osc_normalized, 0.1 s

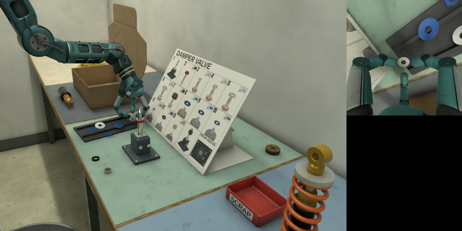R 442 -175 21, 0 0 -100, -17 99 0, 35, tips 0 -26 137, 22 13 136, -22 13 136. Base. Camera -282 -906 501, 73 54 -42, 61 -80 3

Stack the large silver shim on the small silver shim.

[-0.003, 0.000, -0.039, 0.000, 0.000, 0.000, 0.52, 0.000, 0.000, 0.000, 0.000, 0.000, 0.000, 0.000, 0.000, 0.000, 0.000, 0.000, 0.000]
